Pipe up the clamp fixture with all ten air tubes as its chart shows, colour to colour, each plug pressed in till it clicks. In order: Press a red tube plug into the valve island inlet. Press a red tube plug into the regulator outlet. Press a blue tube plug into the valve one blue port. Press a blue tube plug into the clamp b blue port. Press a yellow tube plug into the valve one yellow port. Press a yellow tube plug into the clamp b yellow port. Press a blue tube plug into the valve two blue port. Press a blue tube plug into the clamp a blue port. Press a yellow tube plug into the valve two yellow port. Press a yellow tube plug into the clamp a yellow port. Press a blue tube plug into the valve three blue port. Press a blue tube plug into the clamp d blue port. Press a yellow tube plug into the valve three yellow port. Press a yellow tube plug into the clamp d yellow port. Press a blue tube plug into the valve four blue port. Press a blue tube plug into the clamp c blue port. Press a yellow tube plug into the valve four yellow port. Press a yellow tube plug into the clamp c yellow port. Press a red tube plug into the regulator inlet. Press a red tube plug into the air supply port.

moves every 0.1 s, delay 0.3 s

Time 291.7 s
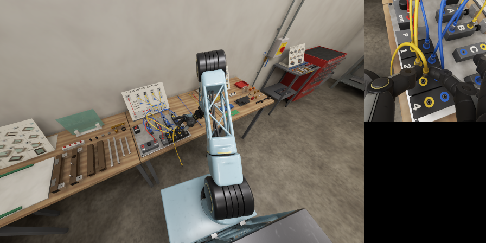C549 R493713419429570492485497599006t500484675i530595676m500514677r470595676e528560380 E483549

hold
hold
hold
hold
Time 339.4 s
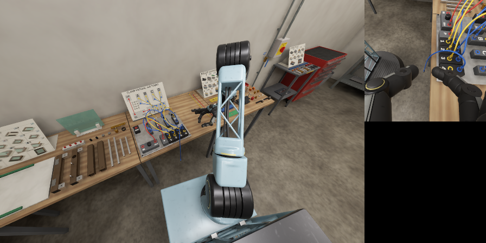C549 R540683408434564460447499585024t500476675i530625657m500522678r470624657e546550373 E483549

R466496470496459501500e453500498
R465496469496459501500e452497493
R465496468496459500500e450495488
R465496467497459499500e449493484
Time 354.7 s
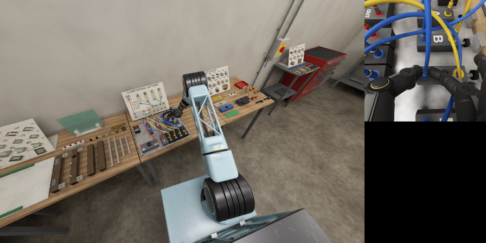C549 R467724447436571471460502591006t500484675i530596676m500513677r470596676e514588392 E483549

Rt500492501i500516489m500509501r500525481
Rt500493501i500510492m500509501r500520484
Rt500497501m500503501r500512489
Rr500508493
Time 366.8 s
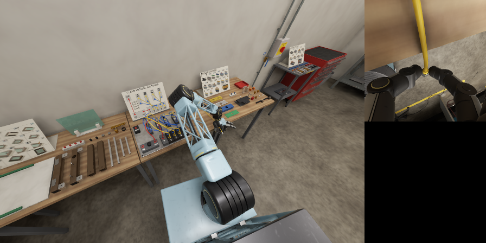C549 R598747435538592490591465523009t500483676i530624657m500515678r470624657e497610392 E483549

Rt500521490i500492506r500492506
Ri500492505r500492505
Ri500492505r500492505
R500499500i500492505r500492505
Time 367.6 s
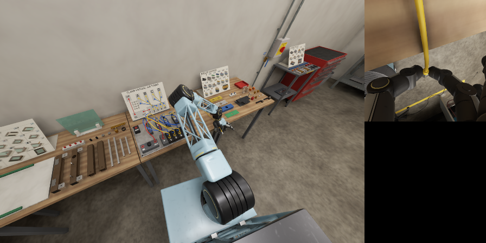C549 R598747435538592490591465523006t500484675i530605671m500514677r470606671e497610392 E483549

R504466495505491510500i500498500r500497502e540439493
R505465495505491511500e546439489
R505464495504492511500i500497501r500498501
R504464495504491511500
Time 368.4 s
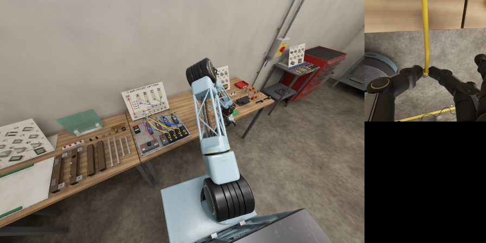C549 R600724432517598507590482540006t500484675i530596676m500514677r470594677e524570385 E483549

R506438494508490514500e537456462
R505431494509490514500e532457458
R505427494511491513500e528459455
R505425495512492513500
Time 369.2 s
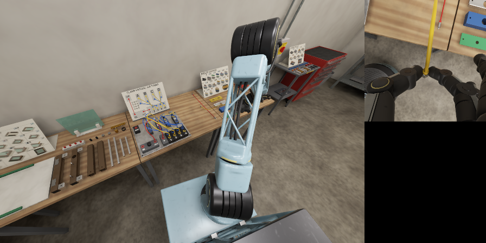C549 R603674428477592531579499562006t500484675i530595676m500514677r470594676e554531353 E483549

R496449493508485511500e512494486
R491465491506480510500
R486481490504475508500
R482496488502472506500
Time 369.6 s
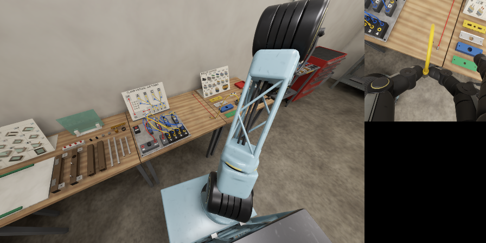C549 R603644426459582541570499572006t500484675i530595676m500514677r470594676e560520337 E483549

R476508486500468504500
R472516485499465503500
R471519485499464502500
R472519484499465502500
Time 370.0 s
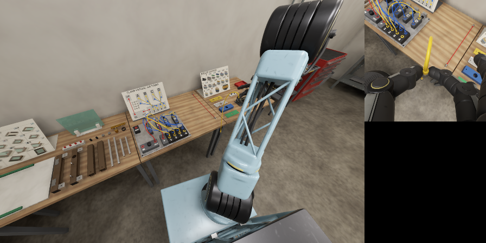C549 R597634421440574529542499591006t500484675i530595676m500514677r470594676e564522337 E483549

R471519484499465502500
R469521485498466502500e490516524
R466525486498469501500
R464530487498475501500
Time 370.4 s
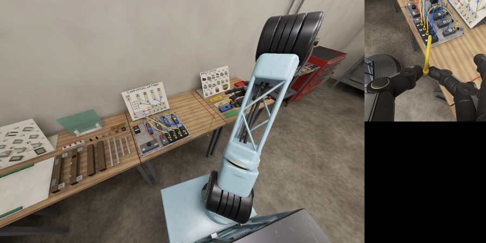C549 R586641413431573496493499600006t500484675i530595676m500514677r470594676e566528346 E483549

R462537488499481501500
R460544490499488500500
R457551493
R455555495
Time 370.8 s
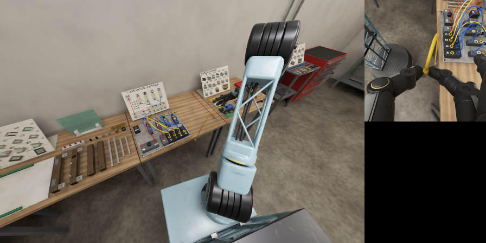C549 R573651407438571467452499588006t500484675i530595676m500514677r470594676e562533354 E483549

R455557496500503500500e486520522
R455555499501506500500e487520522
R456549505501510500500e491519519
R459541512502515500500e495516515
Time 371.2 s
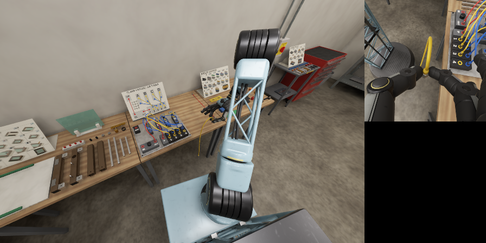C549 R557668404442571459443500582006t500484675i530595676m500514677r470594676e557539362 E483549

R462534520502521501500e498513511
R464527526502525501500
R466521529503527501500
R468517529503526500500
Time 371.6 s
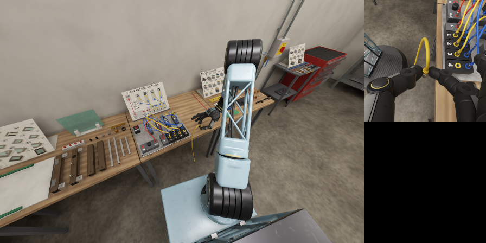C549 R536693406437570467454500589006t500484675i530595676m500514677r470594676e552548371 E483549

R470515525503522500500
R470516519502517500500
R472516513502511501500
R476514508501506501500
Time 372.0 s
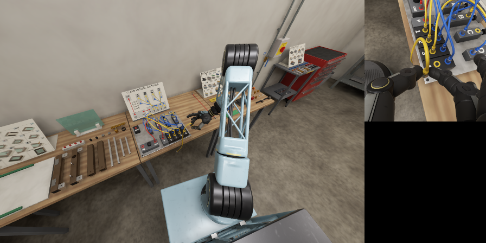C549 R523702416429570489483498599006t500484675i530595676m500514677r470594676e552552374 E483549

R481512505501503500500e491508507
R485509503
R490506501
R495504501
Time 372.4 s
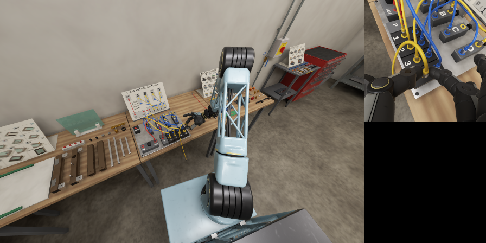C549 R509710424429570505504496600006t500484675i530595676m500514677r470594676e551555377 E483549

hold
R499500500
hold
hold
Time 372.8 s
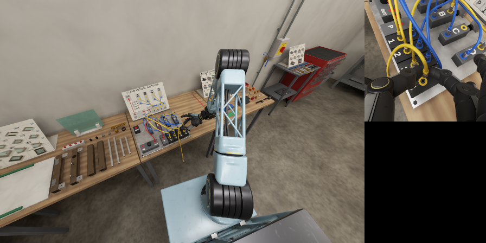C549 R504713425429570506505496600006t500484675i530595676m500514677r470594676e548558379 E483549

hold
Rt500520491i500499500m500464480
hold
hold
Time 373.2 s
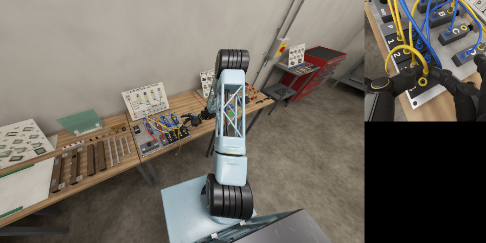C549 R504713425429570507505495600006t500484675i530595676m500514677r470594676e548558379 E483549

hold
hold
hold
hold
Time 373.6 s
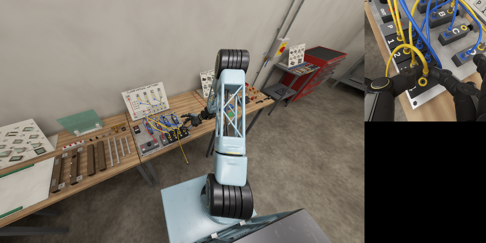C549 R504713425429570507505495600006t500484675i530594676m500514677r470594676e548558379 E483549

hold
hold
hold
hold
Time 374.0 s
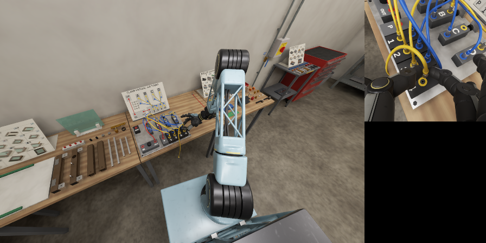C549 R504713425429570507505495600006t500484675i530594676m500514677r470594676e548558379 E483549

hold
hold
hold
hold
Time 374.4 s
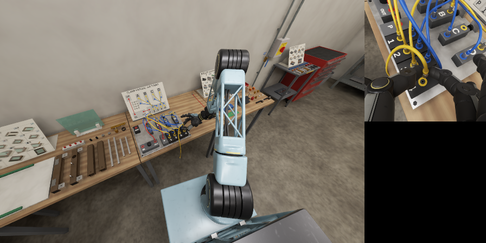C549 R504713425429570507505495600006t500484675i530594676m500514677r470594676e548558379 E483549

hold
hold
hold
hold
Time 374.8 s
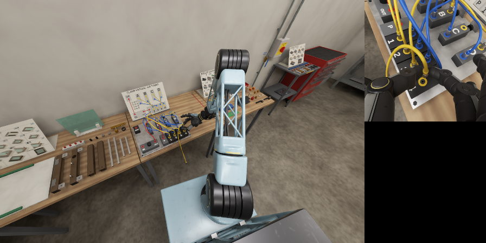C549 R504713425429570507505495600006t500484675i530594676m500514677r470594676e548558379 E483549

hold
hold
hold
hold
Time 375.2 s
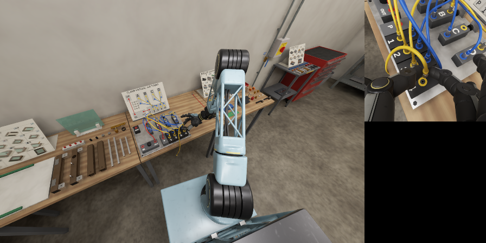C549 R504713425429570507505495600006t500484675i530594676m500514677r470594676e548558379 E483549

hold
hold
R501503500
R502507500500500501500
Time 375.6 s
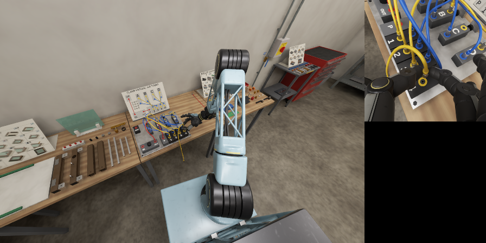C549 R504713425429570507505495600006t500484675i530594676m500514677r470594676e548558379 E483549

R504512499
R505515499500500501500
R504515499500500501500
R502513500
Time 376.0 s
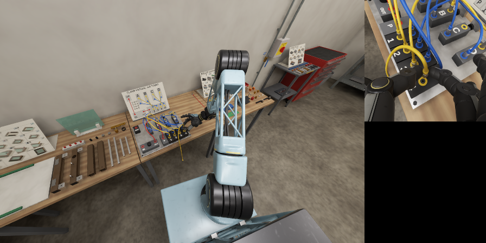C549 R505715425428570507505495600006t500484675i530594676m500514677r470594676e549559380 E483549

R501510500
R500509500
R500509500
R500509500
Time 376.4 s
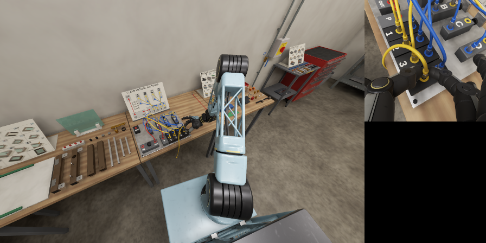C549 R506721425428569506505495600006t500484675i530594676m500514677r470594676e551564382 E483549

R500508500
R500508500
hold
hold
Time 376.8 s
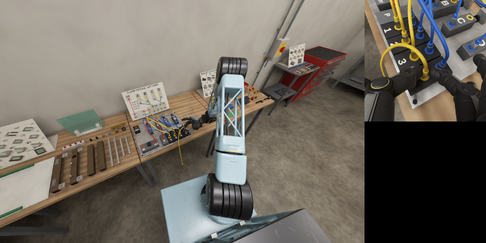C549 R506724425427568507505495600006t500484675i530594676m500514677r470594676e552567384 E483549

hold
hold
hold
hold
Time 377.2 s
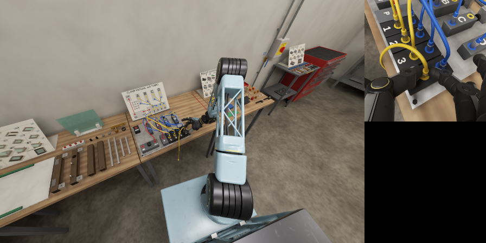C549 R506725425427568507505495600006t500484675i530594676m500514677r470594676e552568385 E483549

hold
hold
hold
hold
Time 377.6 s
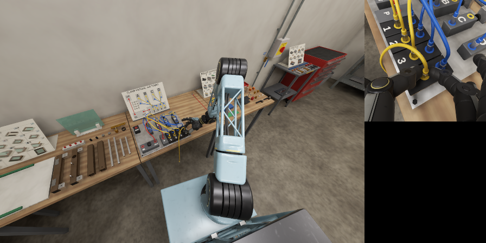C549 R506725425427568507505495600006t500484675i530594676m500514677r470594676e552568385 E483549

hold
hold
hold
hold
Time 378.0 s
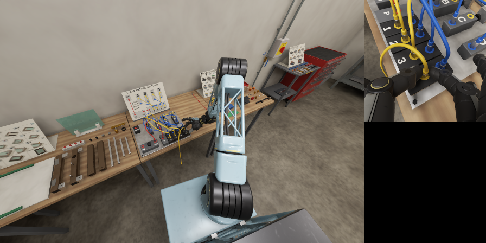C549 R506725425427568507505495600006t500484675i530594676m500514677r470594676e552568385 E483549

hold
hold
hold
hold
